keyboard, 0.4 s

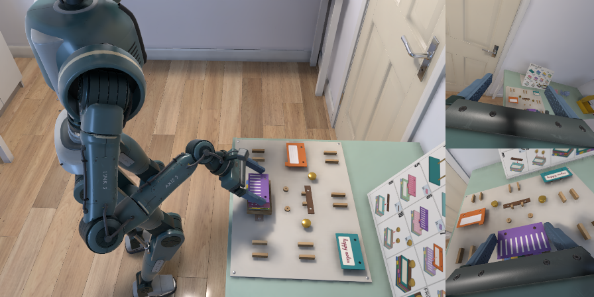R 92 848 655, 77 63 -3, -5 1 -100, 99. L 10 353 1074, 86 36 -36, -27 -27 -92, 110. Base. Camera 915, -1 73 68, 100 1 0

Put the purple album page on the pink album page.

R> d3 f5 x4
